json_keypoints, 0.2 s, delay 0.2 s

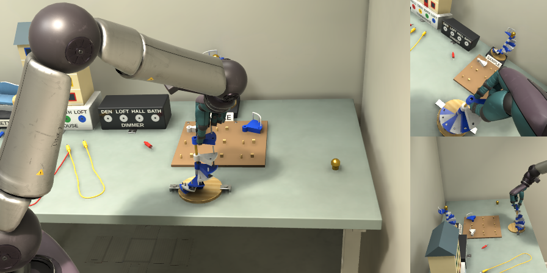R 539 108 951, -15 18 -97, 55 83 7, 0, tips 15 36 125, 16 57 126, 6 44 67, -10 41 60, -21 41 54. Base. Camera -50 -759 1549, 50 71 -50, 79 -61 -8
{"arm": {"points": [557.2, 85.6, 1067.1, 533.9, 99.5, 949.8, 544.9, 116.1, 951.2], "thumb": [15.2, 36.2, 124.7], "index": [15.9, 56.6, 126.2], "middle": [6.0, 43.7, 66.6], "ring": [-9.7, 41.4, 59.7], "little": [-21.2, 40.7, 53.8]}, "base": [0.0, 0.0, 0.000]}

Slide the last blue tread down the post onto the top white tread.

{"arm": {"points": [556.8, 85.0, 1052.9, 533.5, 98.8, 935.6, 544.6, 115.4, 937.0], "thumb": [16.3, 42.6, 122.9], "index": [16.9, 50.2, 124.2], "middle": [6.6, 43.8, 66.0], "ring": [-9.9, 41.3, 59.8], "little": [-20.8, 40.7, 53.8]}, "base": [-0.1, 0.0, 0.000]}
